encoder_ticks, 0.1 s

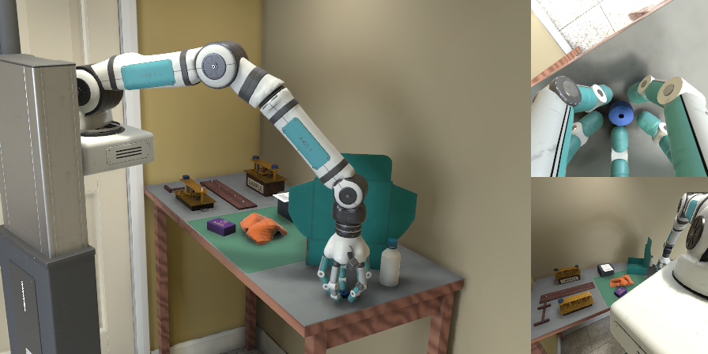R joints 64 71 65 0 44 -144, 354 -590 15, 0 0 -100, 17 99 0, 36, tips 0 -25 147, 25 -8 147, 15 21 147, -15 21 147, -24 -8 147. Torso joints 803. Camera -653 -1302 663, 69 67 -29, 70 -71 2
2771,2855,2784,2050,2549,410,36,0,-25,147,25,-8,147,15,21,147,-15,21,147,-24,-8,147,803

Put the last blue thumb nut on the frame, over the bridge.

2771,2859,2783,2049,2549,411,19,0,-20,147,15,-5,147,9,12,147,-9,13,147,-19,-6,147,803
